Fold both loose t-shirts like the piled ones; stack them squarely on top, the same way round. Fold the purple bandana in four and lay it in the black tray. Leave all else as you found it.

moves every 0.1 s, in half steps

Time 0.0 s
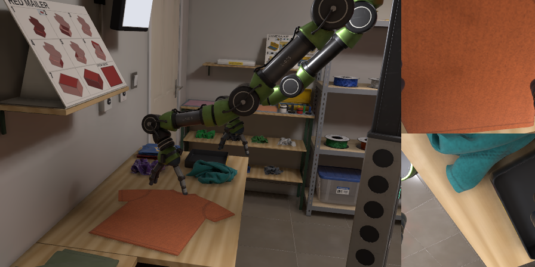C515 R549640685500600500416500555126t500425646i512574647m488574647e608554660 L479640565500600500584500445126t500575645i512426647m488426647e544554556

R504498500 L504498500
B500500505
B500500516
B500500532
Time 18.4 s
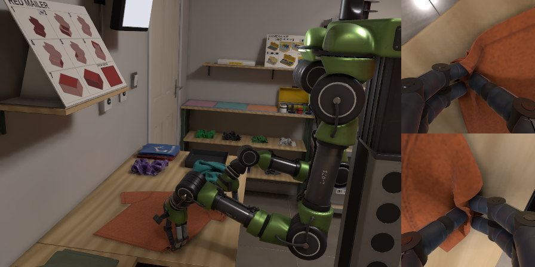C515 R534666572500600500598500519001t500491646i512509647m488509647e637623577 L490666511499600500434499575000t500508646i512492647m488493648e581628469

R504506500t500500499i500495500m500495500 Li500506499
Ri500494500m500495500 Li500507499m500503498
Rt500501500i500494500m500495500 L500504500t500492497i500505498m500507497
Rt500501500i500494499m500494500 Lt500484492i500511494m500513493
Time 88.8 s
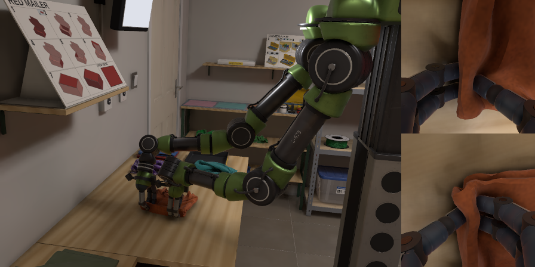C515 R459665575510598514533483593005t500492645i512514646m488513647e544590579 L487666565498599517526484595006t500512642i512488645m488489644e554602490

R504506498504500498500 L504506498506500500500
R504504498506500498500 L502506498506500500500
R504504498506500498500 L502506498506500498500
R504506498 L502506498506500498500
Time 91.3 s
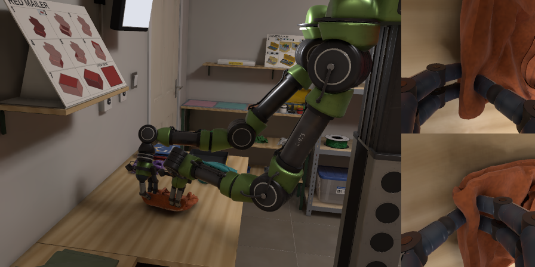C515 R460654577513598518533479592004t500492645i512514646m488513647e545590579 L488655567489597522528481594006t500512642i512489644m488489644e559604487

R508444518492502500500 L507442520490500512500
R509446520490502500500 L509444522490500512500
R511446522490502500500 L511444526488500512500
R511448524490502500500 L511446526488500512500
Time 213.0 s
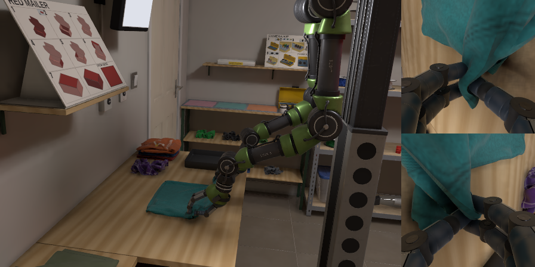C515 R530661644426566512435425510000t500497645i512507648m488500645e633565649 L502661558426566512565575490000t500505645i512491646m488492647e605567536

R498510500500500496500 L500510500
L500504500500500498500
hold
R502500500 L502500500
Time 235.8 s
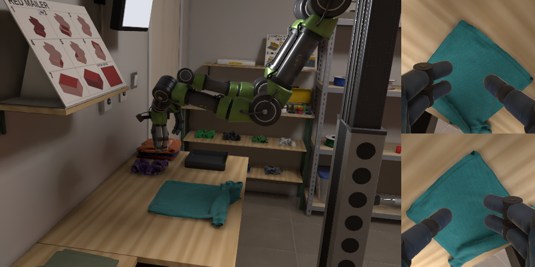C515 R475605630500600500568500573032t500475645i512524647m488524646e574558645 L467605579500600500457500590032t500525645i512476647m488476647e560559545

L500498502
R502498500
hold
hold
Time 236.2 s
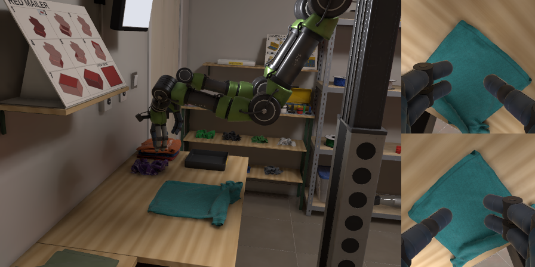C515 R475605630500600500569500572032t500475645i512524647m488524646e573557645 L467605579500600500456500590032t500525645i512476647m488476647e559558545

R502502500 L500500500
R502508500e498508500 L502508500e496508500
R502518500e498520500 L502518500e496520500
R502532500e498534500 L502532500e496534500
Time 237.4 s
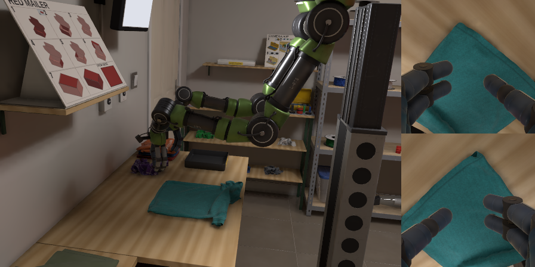C515 R475626630500600500569500572032t500475645i512524647m488524646e573575645 L467626579500600500456500590032t500525645i512476647m488476647e559576545

R502556500e498556500 L502556500e496556500
R502558500e496556500 L502556500e496556500
R502556500e498556500 L502556500e496556500
R502556500e498556500 L502556500e498556500
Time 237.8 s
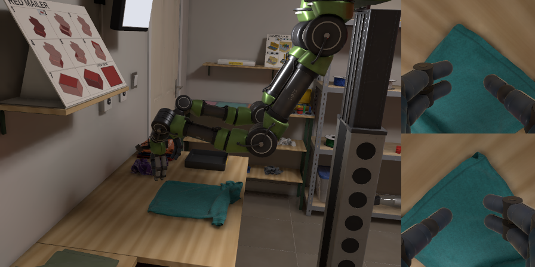C515 R475635630500600500569500572032t500475645i512524647m488524646e573584645 L467635579500600500456500590032t500525645i512476647m488476647e559585545

R502556500e498556500 L502556500e498556500
R502554500e498556500 L502552500e498556500
R502556500e498556500 L502556500e498556500
R502554500e498556500 L502554500e498556500
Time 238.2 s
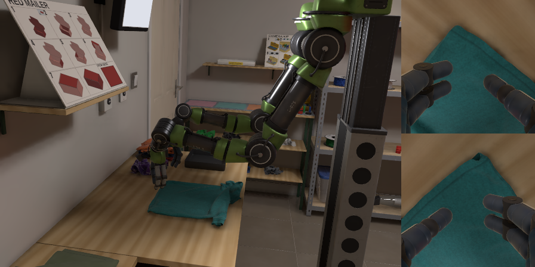C515 R475644630500600500569500572032t500475645i512524647m488524646e573593645 L467644579500600500456500590032t500525645i512476647m488476647e559594545

R502554500e498556500 L502556500e498556500
R502554500e498556500 L502554500e498556500
R502556500e498556500 L502554500e498556500
R502556500e498556500 L502554500e498556500
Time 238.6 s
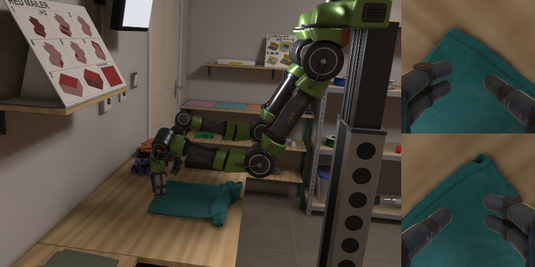C515 R475653630500600500569500572032t500475645i512524647m488524646e573602645 L467653579500600500456500590032t500525645i512476647m488476647e559603545

R502550500e496556500 L502550500e496556500
R502542500e496554500 L502542500e496554500
R502528500e496540500 L502530500e496540500
hold
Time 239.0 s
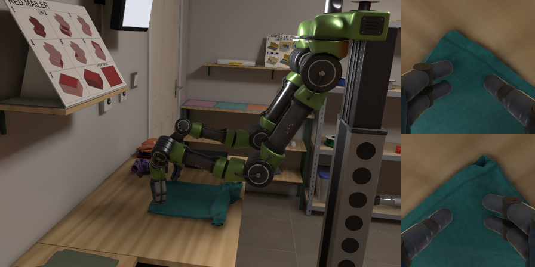C515 R475660630500600500569500572032t500475645i512524647m488524646e573611645 L467660579500600500456500590032t500525645i512476647m488476647e559612545

hold
hold
hold
R502504500 L502502500
R502506500 L502504500
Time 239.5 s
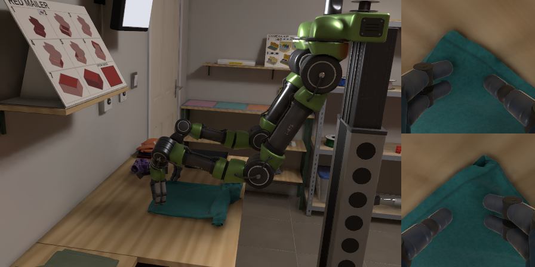C515 R475660630500600500569500572032t500475645i512524647m488524646e573612645 L467660579500600500456500590032t500525645i512476647m488476647e559613545

R502508500 L502508500
R502510500 L502512500
R502514500 L502514500
R502518500502502502500 L502516500
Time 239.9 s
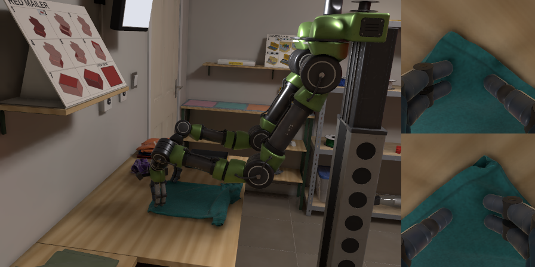C515 R475662630500600500569500572032t500475645i512524647m488524646e573612645 L467662579500600500456500590032t500525645i512476647m488476647e559613545

R502518500 L502518500
R504516500 L502516500
R504512500500500500500 L502512500
R504510500 L504508500
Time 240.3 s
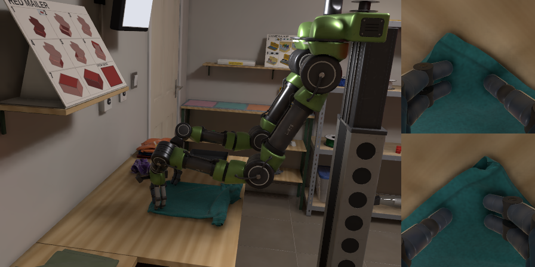C515 R475665630500600501570500572032t500475645i512524647m488524646e574612645 L467664579500600500456500590032t500525645i512476647m488476647e559613545

L504506500
R502502500
hold
hold
hold
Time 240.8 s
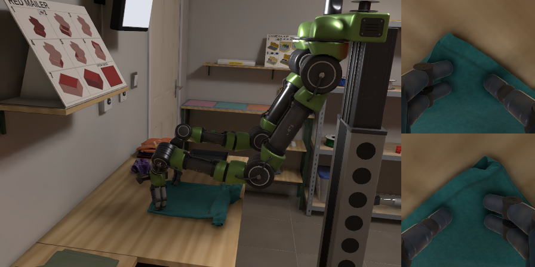C515 R475665630500600500570500572032t500475645i512524647m488524646e574612645 L467665579500600500456500590032t500525645i512476647m488476647e559613545

hold
R502500500 L502500500
R502502500 L502502500
R502504500
R502504500 L502504500
R502504500 Lm500501500
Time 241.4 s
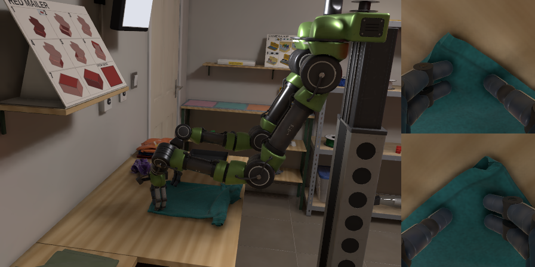C515 R475666630500600500570500572032t500475645i512524647m488524646e574612645 L467666579500600500456500590032t500525645i512476647m488476647e560613545

L502504500
R502502500
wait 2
R500502500i500501500 L500502500
R498502502t500500501 L496502500502498500500
R492502502m500500501 L492502502
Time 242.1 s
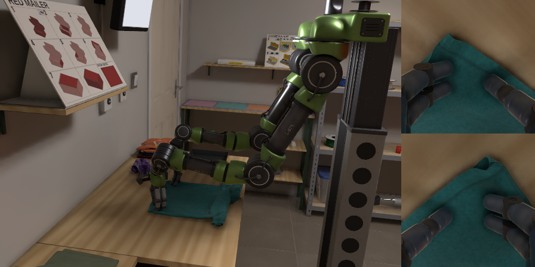C515 R475666630500600500570500572032t500475645i512524646m488524646e574612645 L467666579500600500456500590032t500525645i512476647m488476647e559613545

R486502504500502500500 L486502502
R482502504 L482502504
R478502505 L476502503500498500500m500501500
R474502505500504500500 L474502503500496500500
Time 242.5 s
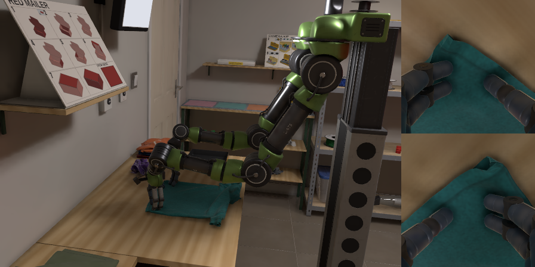C515 R472666631500600500570500571031t500476646i512524646m488524647e571611645 L464666580500600500455500589032t500525645i512476647m488476647e557612546

R474502505 L474502503
R472502505500504502500t500499500i500500501 L474502503
R474502505 L474502503500496502500
R472500505 L472500505
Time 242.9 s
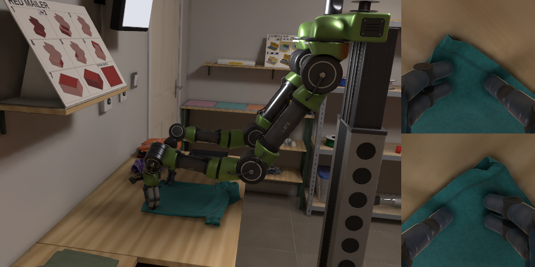C515 R468666631500600500571500570032t500475646i512524647m488524647e567609645 L459666580500600500453500588031t500525645i512476646m488477646e553610547

R472502505500504500500i500499500 L472502505
R472502505t500499500 L472502505502498500500
R474500505500504500500m500500499 L472500503502496500500
R474502505 L474502503
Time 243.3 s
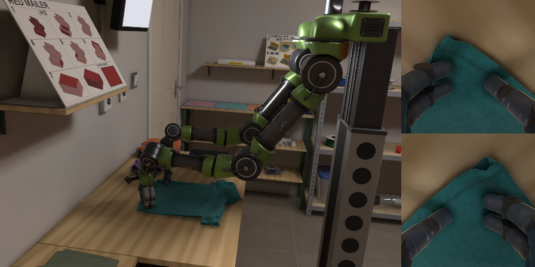C515 R463666632500600500573500569032t500475646i512524647m488524647e563606645 L455666581500600500452500587031t500525645i512476646m488477646e549607548

R472500505500504502500 L474502503
R472500505 L474502503500496502500
R474500505 L474502503m500500501
R472502505500502500500 L472502503
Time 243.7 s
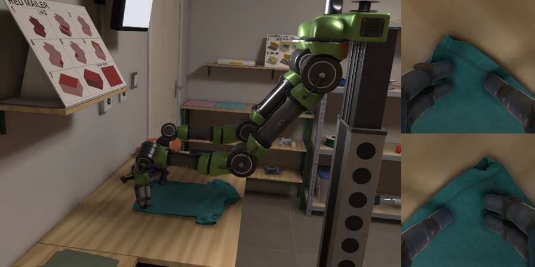C515 R459666633500600500574500568032t500475645i512524647m488524646e559603646 L451666582500600500450500587032t500525645i512476646m488476647e545605548

R472500505500504500500 L474502505500498500500
R474500505m500500501 L474502503502496500500
R476502505 L476502503
R480502503 L480502503m500500499
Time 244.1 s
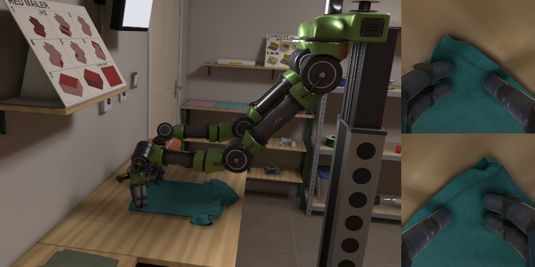C515 R454666633500600500575500566032t500475645i512524647m488524647e554600646 L446666582500600501449500586032t500525645i512476647m488476647e540601549

R486502504500502500500 L484502502
R490500502
L494500500
Ri500501500
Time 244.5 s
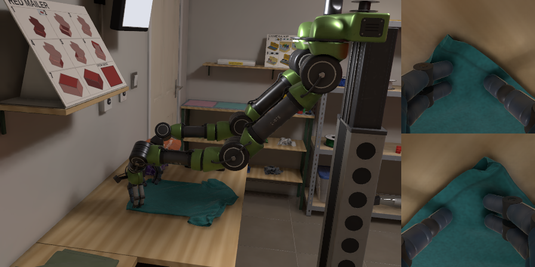C515 R453666634501600500575500566032t500475645i512524647m488524647e552597646 L445666583500600501448499586032t500525645i512476646m488476646e538600550

Lm500500501
hold
Rm500499499
hold
R502496500t500503499i500497499m500497499 L504496500i500501500m500501500
R502488500t500512496i500491497m500491498 L504488500
R504476498500500502500t500520492i500485495m500485495 L508474498
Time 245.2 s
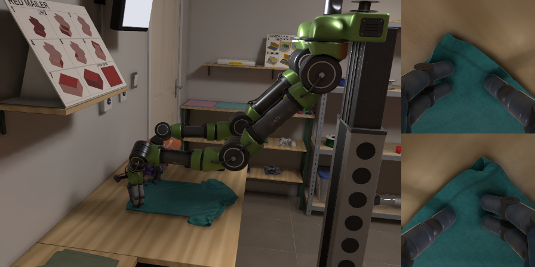C515 R452665634500600500575500566019t500482643i512519645m488518645e552598646 L445665583500600501448499586031t500525645i512477646m488477647e538600550

R504460496t500520492i500484495m500484495 L512456498498502500500
R504452490t500511496i500490497m500490497 L522444497498506502500
R500454484t500486506i500509504m500510504 L536442497498512502500
R500468484t500484507 L534458497
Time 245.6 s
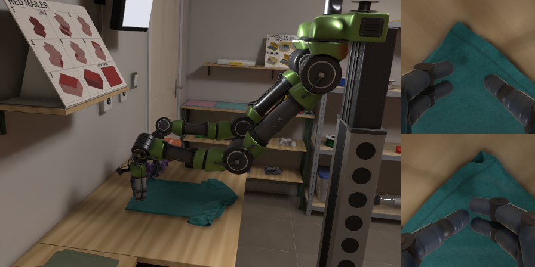C515 R453659632500600500575500566007t500488642i512513644m488513644e553599645 L448657582499600500452500587031t500525645i512477646m488477647e541602549

Rt500486506m500511504
hold
hold
hold
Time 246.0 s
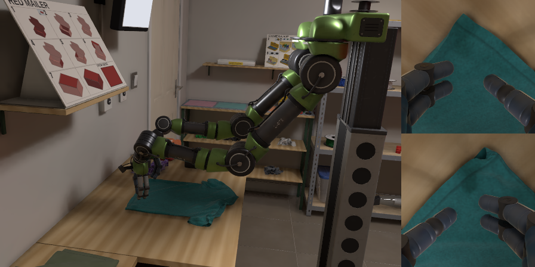C515 R452658631500600500575500566023t500479645i512519646m488520646e553599645 L450656582499600500453500588031t500525645i512477646m488477647e543604549

hold
B500506500
B501519500
B502535500
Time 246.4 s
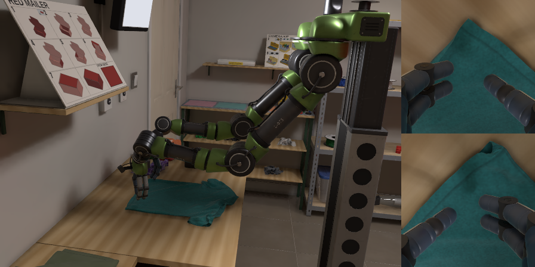C515 R452658628499600499575501566023t500479645i512519646m488520646e552599642 L449655578499600499453500588031t500525645i512477646m488477647e543604545

B502546501
B502551502
B502549501
B502541500
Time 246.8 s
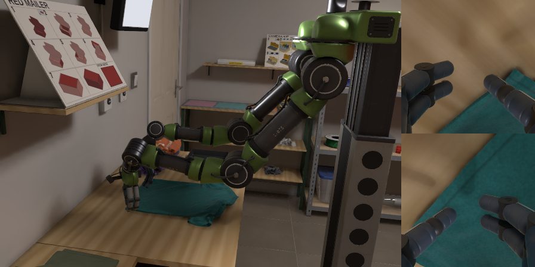C515 R447658604500600501575500566023t500479645i512519646m488520646e548598621 L444656555500600501453499588031t500525645i512477646m488477647e539604525

B501526500
hold
hold
R504498508
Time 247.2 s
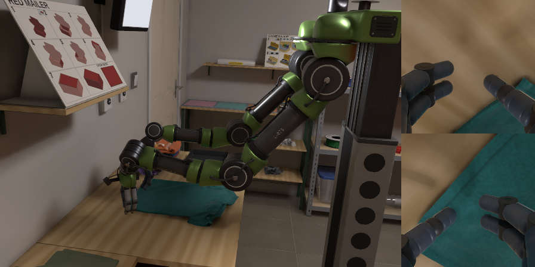C515 R446658601500600500575500566023t500479645i512519646m488520646e547599615 L444656552499600500453500588031t500525645i512477646m488477647e538604519

hold
hold
hold
hold
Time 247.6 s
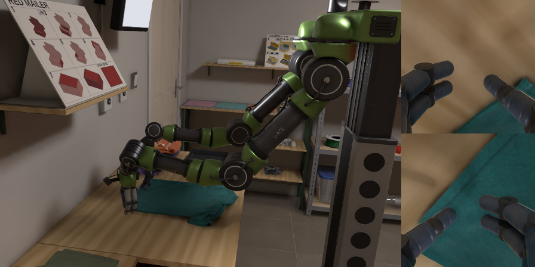C515 R446658601500600500575500566023t500479645i512519646m488520646e547599615 L444656551499600500453500588031t500525645i512477646m488477647e538604519

hold
hold
R502498500 L510494502500502500500
R502498496 L518492500500504500500
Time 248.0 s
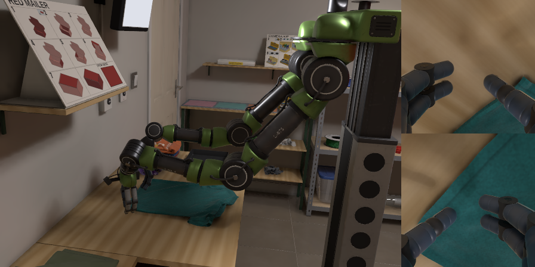C515 R446658601500600500575500566023t500479645i512519646m488520646e547599615 L444655552499600500453500588031t500525645i512477646m488477647e538604519

R502496490500498500500 L532488499500508500500
R502496488 L542484499500510500500
R500494486 L554478501500512500500
R500496484500498500500 L562476502500514500500
